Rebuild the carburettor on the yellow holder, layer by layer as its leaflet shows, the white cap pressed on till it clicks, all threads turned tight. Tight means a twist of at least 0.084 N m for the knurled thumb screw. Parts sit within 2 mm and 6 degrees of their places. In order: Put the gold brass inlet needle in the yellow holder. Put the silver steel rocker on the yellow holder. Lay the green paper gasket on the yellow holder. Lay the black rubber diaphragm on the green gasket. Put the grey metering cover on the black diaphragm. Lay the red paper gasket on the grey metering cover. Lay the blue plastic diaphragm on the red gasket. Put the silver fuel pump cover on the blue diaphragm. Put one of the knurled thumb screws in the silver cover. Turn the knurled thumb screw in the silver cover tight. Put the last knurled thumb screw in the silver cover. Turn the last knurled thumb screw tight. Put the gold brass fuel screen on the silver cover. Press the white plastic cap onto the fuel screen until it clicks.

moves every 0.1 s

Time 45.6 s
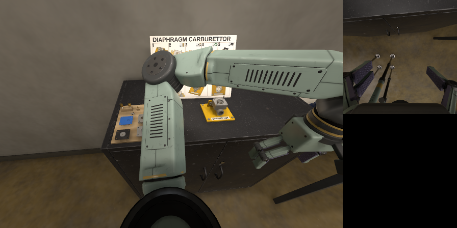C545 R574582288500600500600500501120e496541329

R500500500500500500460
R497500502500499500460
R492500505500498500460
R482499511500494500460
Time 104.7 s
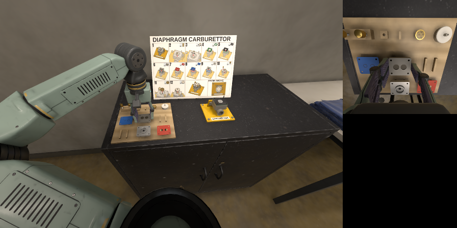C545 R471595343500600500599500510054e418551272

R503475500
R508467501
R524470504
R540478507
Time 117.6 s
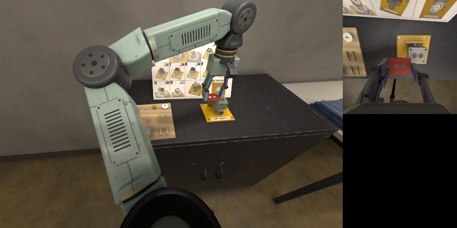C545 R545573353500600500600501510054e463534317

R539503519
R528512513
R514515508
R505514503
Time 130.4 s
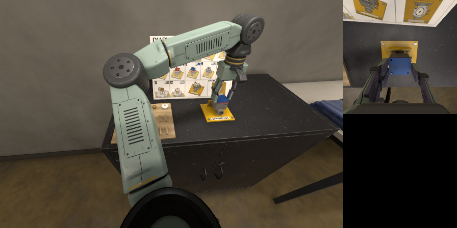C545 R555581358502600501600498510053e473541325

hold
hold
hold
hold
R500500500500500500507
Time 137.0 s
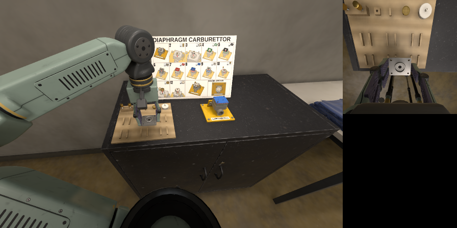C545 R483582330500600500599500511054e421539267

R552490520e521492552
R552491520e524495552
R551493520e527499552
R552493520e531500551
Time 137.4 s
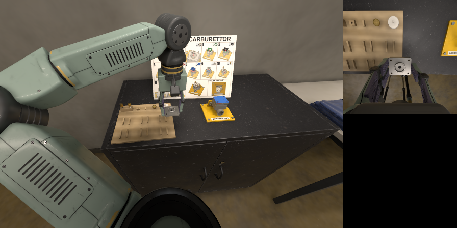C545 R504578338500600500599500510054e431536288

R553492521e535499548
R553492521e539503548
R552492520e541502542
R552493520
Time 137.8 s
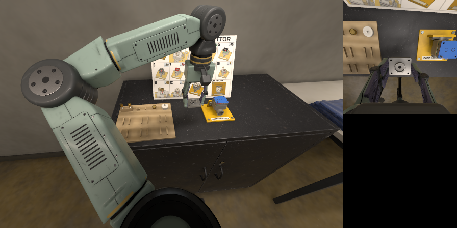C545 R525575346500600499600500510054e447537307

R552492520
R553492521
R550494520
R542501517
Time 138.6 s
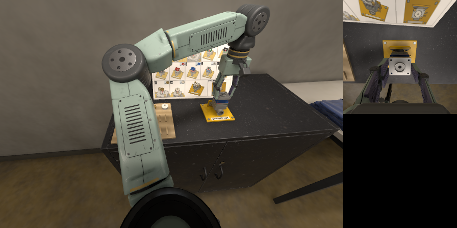C545 R556576358500600500600500510054e475535323

R499505500
hold
hold
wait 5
R500501500
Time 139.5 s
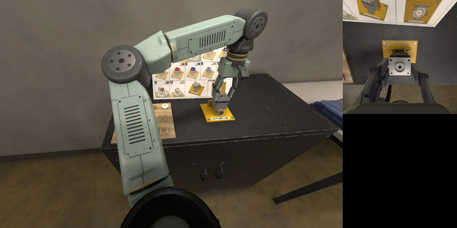C545 R555578358500600500600500510054e474536323

R500501500501500500500
Re500506503
R500501500e500511506
R500502500e501510506
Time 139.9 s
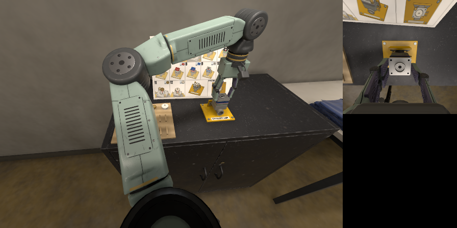C545 R555578358500600501600500510054e474538324

R500503500
R500502500
R500502500
R500503500
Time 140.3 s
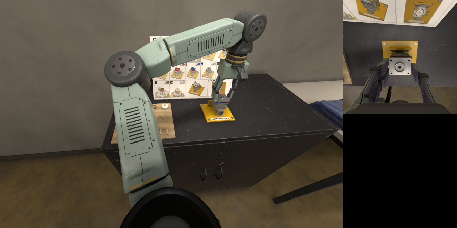C545 R555579358500600501600500510054e474540325

R500503500
R500502500
R500501500
R500501500
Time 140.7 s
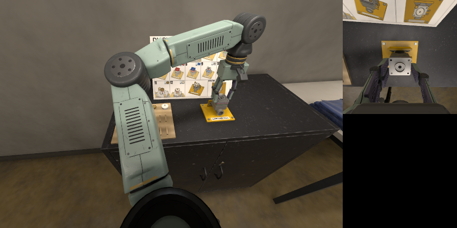C545 R555580358500600501600500510054e474540325

hold
hold
R500501500501500501510
R500501500501500501507
hold
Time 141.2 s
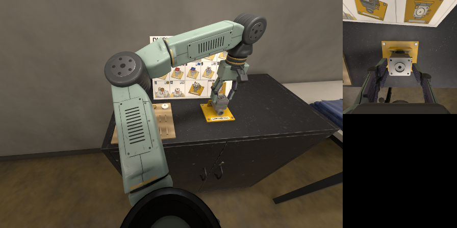C545 R555580358499600502600500510061e474540325

hold
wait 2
R500493500
R498487500500500500464
R491480500500498500500
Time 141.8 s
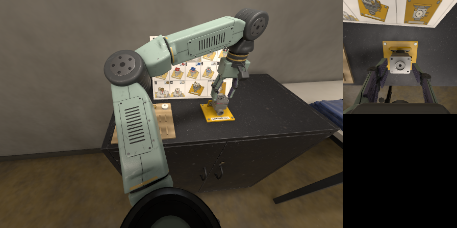C545 R555577358499600502599500510058e474539324

R480478501499494500500
R464485501499489499500
R451496502500485499500
R444503501500484500500
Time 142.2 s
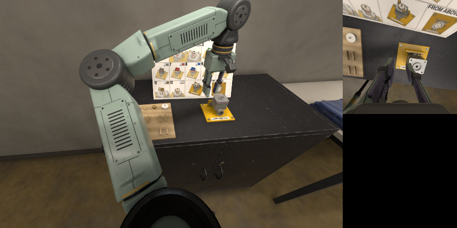C545 R539572359500600502596499527026e464537319

R444503501499484501500
R445503501499484500500
R444503502500483500500
R443503501500483500500
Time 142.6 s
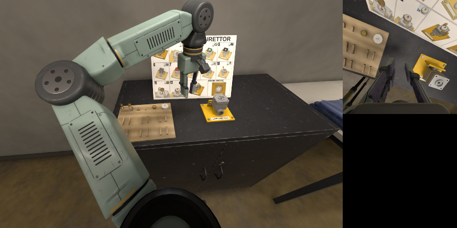C545 R516574359500600502588499548025e447539309

R445502501499484501500
R444503501499484501500e473501471
R444503502499483500500
R444502501500483500500
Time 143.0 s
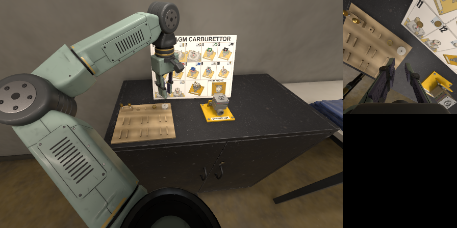C545 R493575360500600500574499568025e435540297

R444502501500484500500
R444503501500484501500
R445503502499484501500
R445503502500483500500
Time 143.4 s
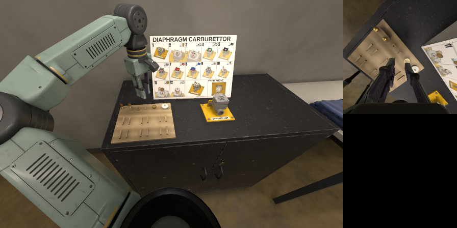C545 R470576360500600500556500583025e427542287

R446504501500484500500
R454509500500487501500
R468515501500491501500
R483518501
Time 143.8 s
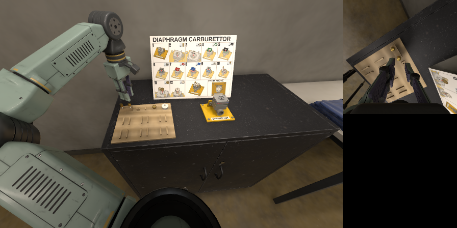C545 R453580360500600500541500591025e423545280

R494515500
R500510500500500500500
R501506500
hold
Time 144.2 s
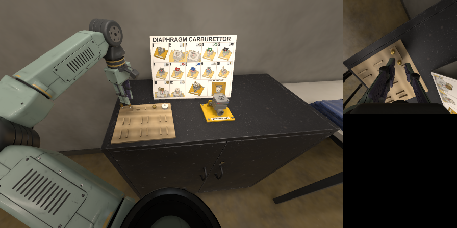C545 R452584360500600500541500591025e422548279

hold
hold
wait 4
R500504500
R500509500
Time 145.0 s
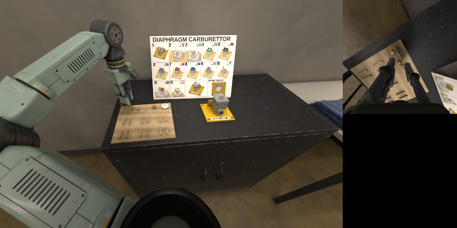C545 R452585360500600500541500591025e421548279

R500512500
R500511500
R500509500
R500507500
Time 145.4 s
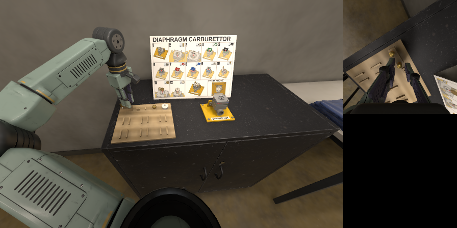C545 R452589360500600500541500591025e420550279

R500505500
hold
R500501500
R500500500500500500483
hold
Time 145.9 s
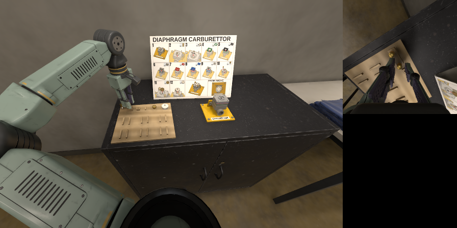C545 R452590360500600500541500591025e420551279

hold
hold
hold
hold
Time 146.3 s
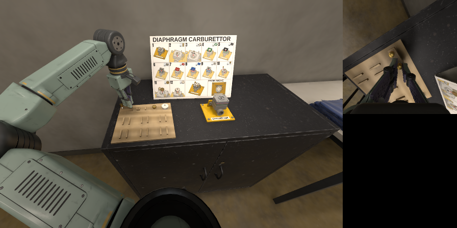C545 R452590360500600500541500591011e420551279

hold
R500500500500500500496
R500500500500500500504
hold
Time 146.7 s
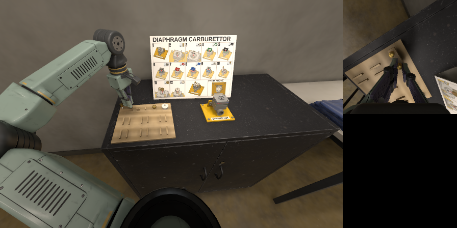C545 R452590360500600500541500591010e420551279

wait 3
R500494500
R500486500
R502474500
R507467500500497500500
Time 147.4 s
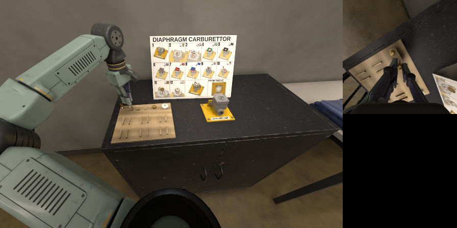C545 R452585360500600500541500591010e421548279

R522467499500486501500e513473505
R538474498500473501500e517470508
R551483497500465500500e518471508
R554491496500464499500e518477510
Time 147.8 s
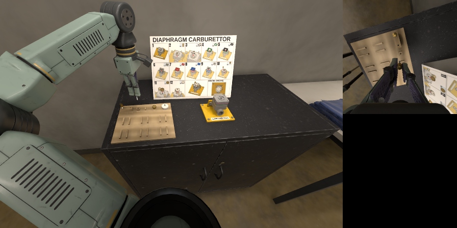C545 R466574360499600500510500599010e427537282

R555493496500464499500e516488517
R556494497500464499500e515498524
R556494497500464499500e516499526
R555494497500464499500e519499527
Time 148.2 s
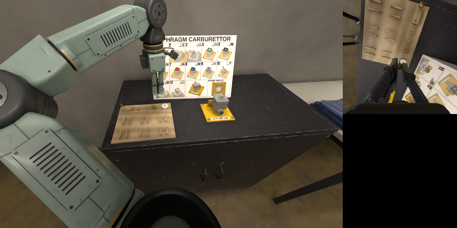C545 R489571358499600500459500591010e435533290

R554493497500464500500e521499528
R555494497500464500500e525498529
R557494497501464500500e528498529
R555494497501464499500e530500528
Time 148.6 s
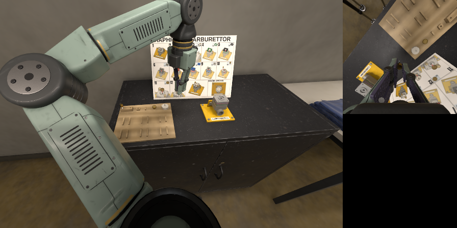C545 R512569357499600500420499560010e445532302

R555493497501464499500e533499528
R556493497500463499500e536499528
R557494496500463500500e539500527
R554495497500464500500e541498522
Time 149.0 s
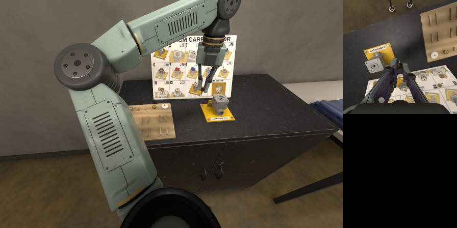C545 R535566356499600500401499512010e460532314

R555494497501464500500e543497519
R553495497501466499500e542498517
R545502497501472499500e535498512
R533511498500479499500e524505511
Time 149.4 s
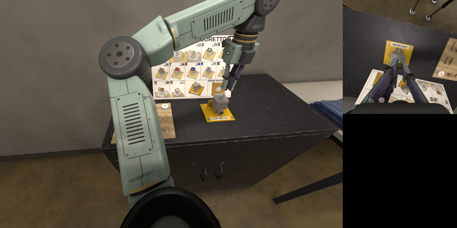C545 R556564354499600500406499467010e477531321

R518514499500489499500e511512510
R506514500500496499500e502515509
R500510500e498510505
R499506500e498504502
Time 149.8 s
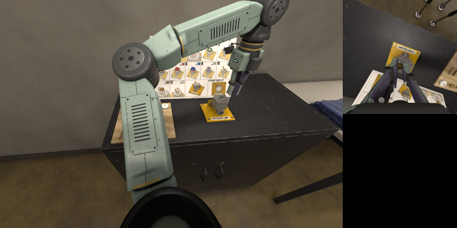C545 R561569354500600500410500457010e480535324

Re500501501
hold
hold
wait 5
R500501500
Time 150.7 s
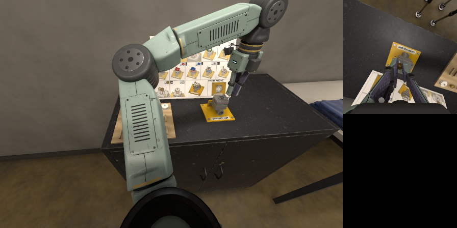C545 R561570354500600500410500457010e480536324

hold
R500502500
R500502500
R500502500
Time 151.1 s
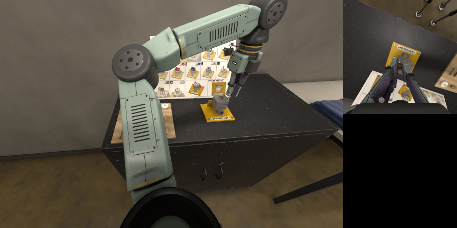C545 R561571354500600500410500457010e480536324

R500503500
R500505500
R500506500
R500506500
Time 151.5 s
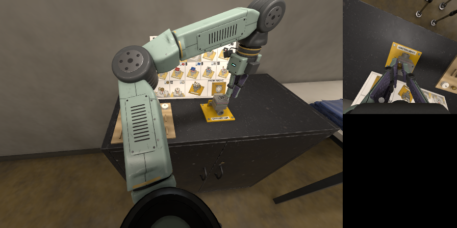C545 R561573354500600500410500457010e479537325

R500506500
R500506500
R500506500
R500506500
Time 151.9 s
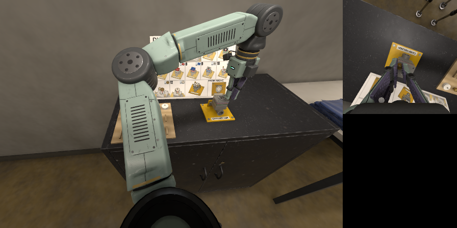C545 R561575354500600500410500457010e479538325

R500505500
R500503500
R500502500
R500501500
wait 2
R500501500500500500490
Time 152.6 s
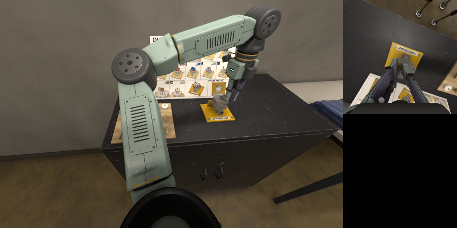C545 R561577354500600500410500457010e478538325

hold
R500501500500512500500
R500501500500535500500
R500501500500552500500
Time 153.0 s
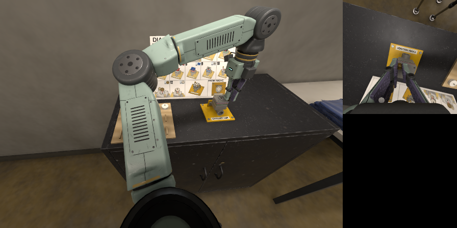C545 R561577354500600500403500477010e479540326

R500501500500558500500
R500501500500559500500
R500501500499558500500e502506503
R500501500499558500500
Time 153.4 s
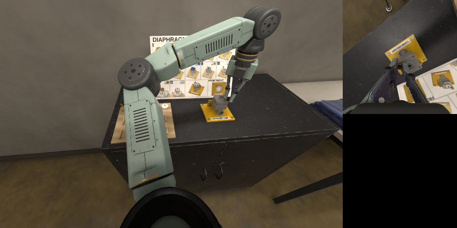C545 R561577354500600500417500556010e479545329

R500501500500559500500e500499500
R500501500500558500500e500499500
R501501500500558500500e501499500
R501501500500558501500e501499500
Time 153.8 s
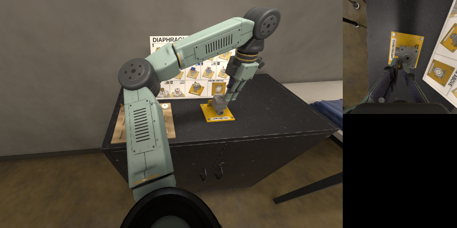C545 R561577354500600500486500599010e480545329

R500501500500558501500
R500501500499559500500e500498499
R500501500499559500500
R500501500500559500500e501500500
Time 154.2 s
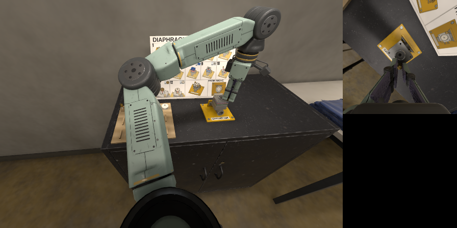C545 R561577354500600500563500578010e480545329

R500501500500559500500e500500500
R500501500500559500500
R500501500500559500500e500499500
R500501500500558500500e500499500
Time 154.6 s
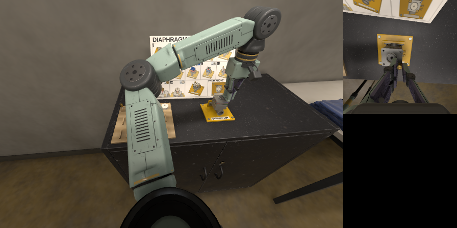C545 R561577354500600500600500505010e480546329

R500501500500559500500e499495498
R500501500500558501500e499499499
R500501500500559500500
R500501500500547500500
